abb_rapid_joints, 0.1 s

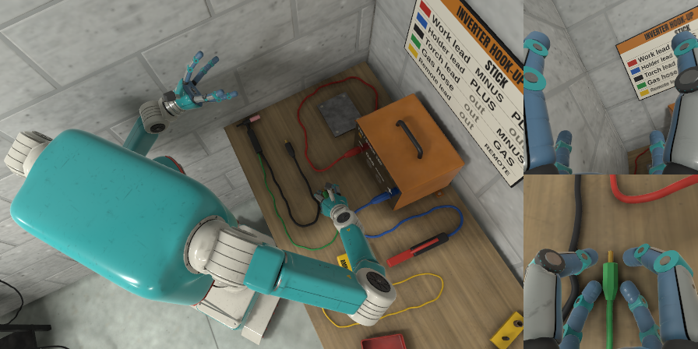R joints 11 62 -60 92 -58 9 -124, 361 -322 22, 48 55 -69, 22 -83 -51, 34, tips 0 -25 123, 24 0 123, 0 23 122, -22 0 122. L joints 11 5 -34 130 9 -28 113, 409 -9 480, 68 -66 30, -73 -61 31, 126, tips 0 73 123, 73 0 123, 0 -73 123, -73 0 123. Torso joints 663. Base. Camera -10 -503 1291, 25 30 -92, 45 -88 -17
T_ROB_R: MoveAbsJ [10.5,62.4,-60.0,91.8,-57.9,8.6,-124.1], vmax, fine, tool0;
T_ROB_R: g_MoveTo 34.2;
T_ROB_R: Set_thumb [0.0,-24.9,123.1];
T_ROB_R: Set_index [24.5,0.0,123.1];
T_ROB_R: Set_middle [0.0,22.7,122.4];
T_ROB_R: Set_ring [-22.3,0.0,122.3];
T_ROB_L: MoveAbsJ [11.3,4.7,-33.9,130.4,9.0,-28.2,113.3], vmax, fine, tool0;
T_ROB_L: g_MoveTo 126.1;
T_ROB_L: Set_thumb [0.0,72.7,123.1];
T_ROB_L: Set_index [72.8,0.0,123.1];
T_ROB_L: Set_middle [0.0,-72.8,123.1];
T_ROB_L: Set_ring [-72.8,0.0,123.1];
Set_torso [662.8];
Set_base [0.0,0.0,0.0];

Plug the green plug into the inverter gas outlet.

T_ROB_R: MoveAbsJ [10.5,62.0,-60.0,91.3,-58.0,8.8,-124.3], vmax, fine, tool0;
T_ROB_R: g_MoveTo 35.0;
T_ROB_R: Set_thumb [0.0,-22.8,123.1];
T_ROB_R: Set_index [22.6,0.0,123.2];
T_ROB_R: Set_middle [0.0,22.7,123.4];
T_ROB_R: Set_ring [-23.3,0.0,123.3];
T_ROB_L: MoveAbsJ [11.5,4.6,-33.9,130.3,9.1,-28.2,113.3], vmax, fine, tool0;
